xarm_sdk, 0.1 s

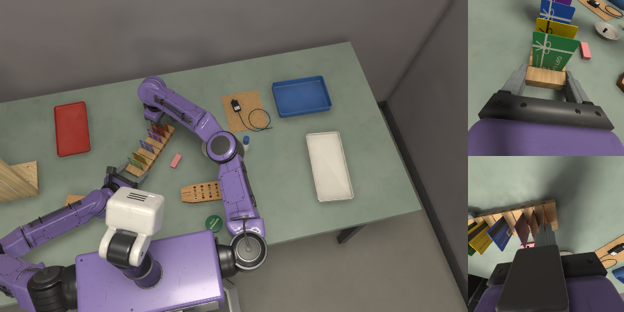R 637 -63 88, 0 0 -100, 77 -64 0, 0. L 492 57 24, 67 -55 -50, -63 -77 0, 70. Base. Camera -140 -144 1438, 40 -10 -91, -20 -98 2
right.set_servo_cartesian([637.0, -62.8, 88.0, 179.9, 0.1, 50.5])
right.set_gripper_position(0)
left.set_servo_cartesian([491.9, 57.4, 23.6, 179.9, -59.8, -39.3])
left.set_gripper_position(632)
base.move(0.0, 0.0, 0.0)

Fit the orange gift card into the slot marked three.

right.set_servo_cartesian([637.0, -62.7, 91.9, 179.9, 0.1, 50.5])
left.set_servo_cartesian([492.1, 57.4, 23.6, 179.8, -59.9, -39.3])
left.set_gripper_position(524)
base.move(0.1, 0.0, 0.0)
